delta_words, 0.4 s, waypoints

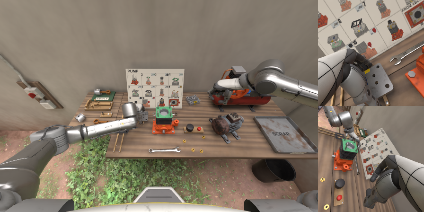R 296 436 415, 0 100 0, -79 0 62, 9, tips 17 32 122, 18 69 124, 7 47 80, -11 43 71. L -124 688 505, 10 99 0, 0 0 -100, 99, tips 9 7 134, 25 -109 135, 7 -109 136, -11 -109 131. Base. Head 0 49. Camera 712, 0 75 66, 100 0 0

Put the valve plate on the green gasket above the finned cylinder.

R right 0 open 1t500500500i500500500m500500500r500500500 L right 0 tipaway 0 close 10t501495500i500506500m500504500r500506500 B500500500
